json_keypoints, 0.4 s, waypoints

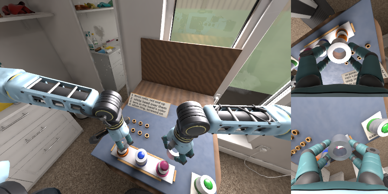R 301 -86 155, 1 0 -100, -75 -66 -1, 40, tips 19 -27 131, 19 29 131, -19 28 131, -19 -26 131. L 310 136 160, 1 -1 -100, 70 71 0, 40, tips 19 28 131, 19 -29 131, -19 -27 131, -19 26 131. Base. Camera 134 12 596, 72 9 -69, 13 -99 0
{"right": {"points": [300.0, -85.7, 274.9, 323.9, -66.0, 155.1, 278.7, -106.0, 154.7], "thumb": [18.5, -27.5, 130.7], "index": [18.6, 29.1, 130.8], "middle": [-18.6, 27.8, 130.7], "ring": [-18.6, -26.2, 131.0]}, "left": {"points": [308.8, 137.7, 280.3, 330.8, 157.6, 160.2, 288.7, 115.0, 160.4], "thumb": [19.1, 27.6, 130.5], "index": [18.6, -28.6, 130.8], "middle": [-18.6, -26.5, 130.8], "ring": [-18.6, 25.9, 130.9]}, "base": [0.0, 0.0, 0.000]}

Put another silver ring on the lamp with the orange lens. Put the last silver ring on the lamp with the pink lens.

{"right": {"points": [255.7, -49.3, 270.3, 268.8, -31.5, 150.2, 240.4, -66.9, 150.4], "thumb": [18.2, -16.3, 128.1], "index": [18.6, 11.6, 126.1], "middle": [-18.6, 11.3, 126.1], "ring": [-18.6, -10.0, 126.4]}, "left": {"points": [307.4, 153.5, 268.0, 322.7, 169.8, 147.9, 292.1, 136.6, 148.0], "thumb": [18.9, 17.6, 128.5], "index": [18.6, -11.7, 126.2], "middle": [-18.6, -9.6, 126.0], "ring": [-18.6, 10.6, 126.4]}, "base": [-0.2, 0.1, 0.000]}
